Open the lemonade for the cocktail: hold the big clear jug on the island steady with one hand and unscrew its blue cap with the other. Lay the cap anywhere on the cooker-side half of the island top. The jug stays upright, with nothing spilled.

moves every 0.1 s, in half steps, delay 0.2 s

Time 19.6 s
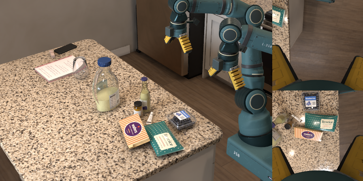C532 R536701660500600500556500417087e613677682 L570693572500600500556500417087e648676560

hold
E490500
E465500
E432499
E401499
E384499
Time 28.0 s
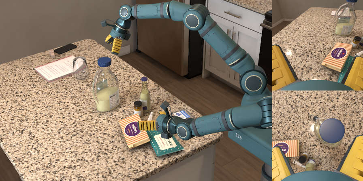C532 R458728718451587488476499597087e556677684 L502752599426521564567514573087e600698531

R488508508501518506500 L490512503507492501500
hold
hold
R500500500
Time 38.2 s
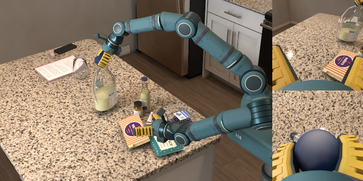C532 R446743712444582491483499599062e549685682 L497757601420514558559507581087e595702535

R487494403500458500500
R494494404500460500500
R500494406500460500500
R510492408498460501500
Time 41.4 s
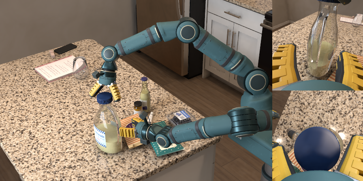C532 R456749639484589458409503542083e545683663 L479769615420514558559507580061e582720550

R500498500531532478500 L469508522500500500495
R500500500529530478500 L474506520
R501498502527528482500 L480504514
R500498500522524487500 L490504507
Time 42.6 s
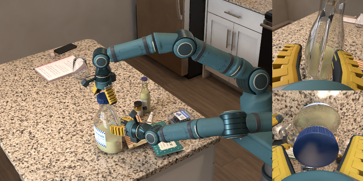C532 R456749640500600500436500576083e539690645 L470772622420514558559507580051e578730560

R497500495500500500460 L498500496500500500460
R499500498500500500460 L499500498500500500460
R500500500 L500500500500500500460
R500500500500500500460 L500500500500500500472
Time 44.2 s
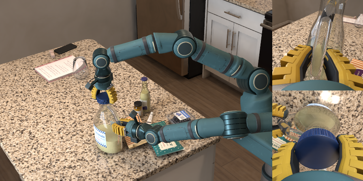C532 R455749639499600500412499547060e539690646 L470772622420514558559506580017e578730559

R497506504500390500500e496504524
R497506504500390500500
R496504502500392500500
R499502503500390500500
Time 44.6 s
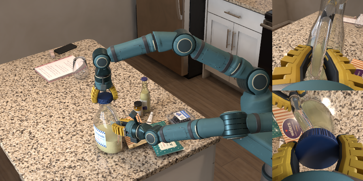C532 R456749639500600500403500474060e539690650 L470772622420514558559506580017e578730559

R497500504500390500500
R498498501500390500500
R498498501500388500500
R498496501500390500500 L500500500
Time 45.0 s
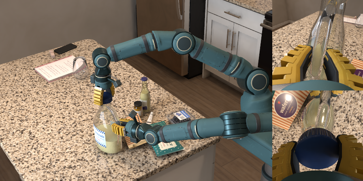C532 R456748639500600500458499409060e538691653 L469772621420514558559506580017e578730559

R498496501500388500500
R498496501500390500500
R498496501500390500500
R500496500501390502500 L500500500
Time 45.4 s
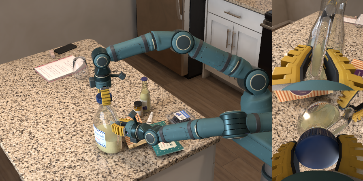C532 R455748639500600499535499406060e538692656 L469772621420514558559506580017e578730559

R500496500501392502500
R500496500500394500500
R500496500500390500500
R500496500500390500500
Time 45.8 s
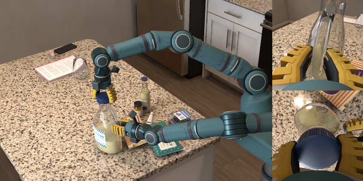C532 R455748639500600500587500450060e537693658 L469772621420514558559506580017e578730559

R500496500500390500500
R500496500500390500500
R502494499500392500500
R502494499500396500500e498506514
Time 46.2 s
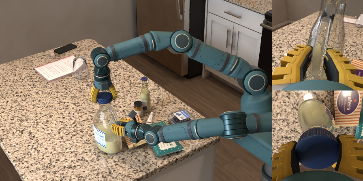C532 R455748639501600500593499536060e537695660 L469772621420514558559506580017e578730559

R502492499500414500500
R501498502500442500500
R500494500500468500500
R500486500
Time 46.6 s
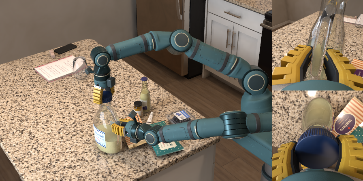C532 R455747639501600500547500588060e536696662 L469772621420514558559506580017e578730560

R500480500
R500478500
R500482500
R500486500
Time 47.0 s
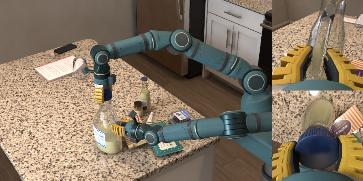C532 R455745639500600500534500594060e536695662 L469772621420514558559506580017e578730559

hold
hold
hold
R515490512500510500500 L500500500498500501540
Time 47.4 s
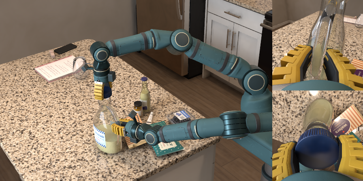C532 R455741639500600500534500594060e536695661 L469772621420514558559506580017e578730559

R532482529500520500500 L500500500498500501540
R552480550500534500500 L501500502498500501540
R565486562500544500500 L501500502498500501540
R574492570500552500500 L500500500500500500535
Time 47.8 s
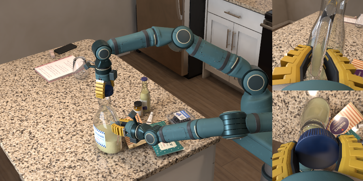C532 R457740640500600500538499592060e539691665 L469772621420514558559506580017e578730560

R582496578500558500500 L503500496
R585500580499560498500 L516498487
R583500577499560498500 L531498478
R583504577499560498500 L550496461
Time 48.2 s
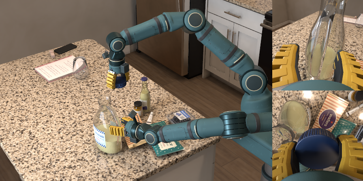C532 R473738656500600501570500571060e554676676 L469772621420514558559506580057e578730559

R583508575500558500500 L564494450500500500507
R584512578500558500500 L576486442
R584512578500558500500 L579482443500500500512
R583514579499560498500 L575476444
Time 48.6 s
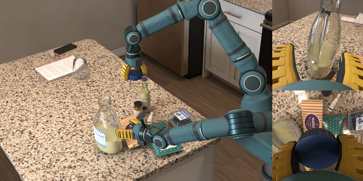C532 R488739670500600500592500540060e570665681 L477772616419514558559507581067e582722549

R583516579499560498500 L569474450500502500505e545452442
R581516576502558499500 L551476463e536468455
R582522578502560499500 L536482473e527476469
R572538567500558500500 L519490488e513486487
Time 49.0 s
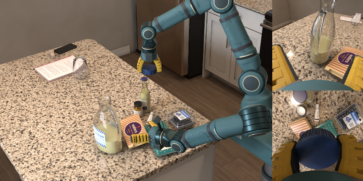C532 R507742689500600499600500493060e583658682 L495767603419514557559507581087e590710537

R564562560500558500500 L505498497500500500500e504496496
R551588548500558500500
R540604540500558500500
R535616534500552500500 L500500500
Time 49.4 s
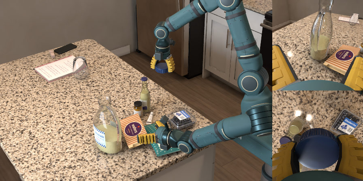C532 R523750704500600500587500451060e590656682 L500764599419514558559507581087e594706533

R531624529500546500500
R521626519502530499500
R508626507502514499500e434562547
R503620501e436566546
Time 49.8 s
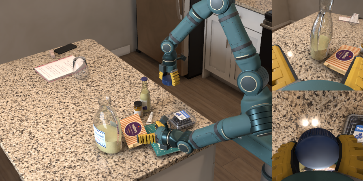C532 R529771711500600499566499425060e581662688 L500764599420514558559507581087e594706533

R502610499e438566538
R500584500e452554524
R499562498e465542515
R500540500e478528509
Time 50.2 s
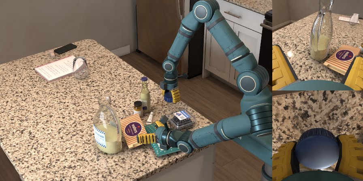C532 R531799713501600500557499418060e567676697 L500764599420514558559507581087e594706533

R500528500e483520506
R500516500e491512505
Re496504502
hold
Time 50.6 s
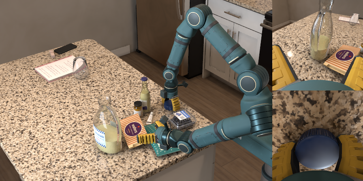C532 R532809712500600500558500418060e561683699 L500764599420514558559507581087e594706533

hold
R500502500500500500514
hold
hold
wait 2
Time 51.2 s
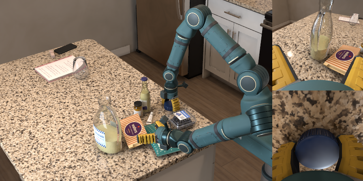C532 R531810713500600500558500418060e561683700 L500764599420514558559507581087e594706533

hold
R499488498
R500468500
R500440500
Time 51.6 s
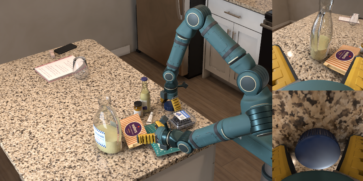C532 R531810712500600500558500418079e561683700 L500764599420514558559507581087e594706533

R500410500500504500500
R500388500500508500503
R500378500500512500500
R500376500498516501506
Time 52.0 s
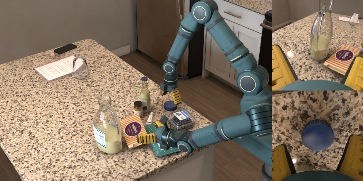C532 R531799712500600500557500418079e568675697 L500764599420514558559507581087e594706533

R497370499497520499500
R493374495499526498500
R484376486499538498500
R474388475500548500500
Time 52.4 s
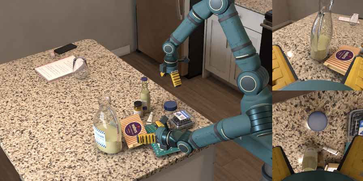C532 R531773712500600500548500412086e583661688 L500764599420514558559507581087e594707533

R463406467500554500500
R459422463499558498500
R453428461496560497500
R447440453496558496500
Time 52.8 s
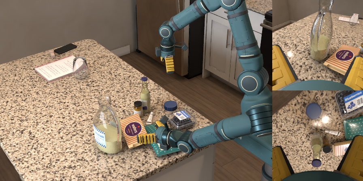C532 R526748707499600500513500401086e593655681 L500764599420514558559507581087e594707533

R437458447494556492500
R426474437492556488500
R418486434490556485500
R415492429488556486500
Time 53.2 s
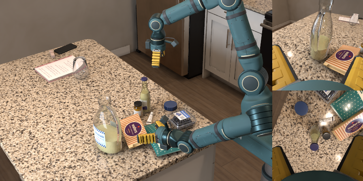C532 R516737698502600497476498403086e590655680 L500764599419514558559507581087e594706533

R415492429488556486500
R416492430488556486500
R417492432488556486500
R416494430487556487500e426552495
